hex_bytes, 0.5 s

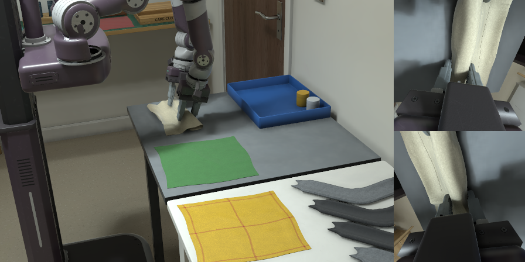R -70 743 1655, -30 95 9, 93 27 25, 34. L -107 744 1778, -22 95 -23, -93 -27 -24, 33. Base. Camera 766, -2 43 90, 100 5 0

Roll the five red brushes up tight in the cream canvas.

80882B7DC9827FB842B458027DE7DA66D8017BCB30800800800
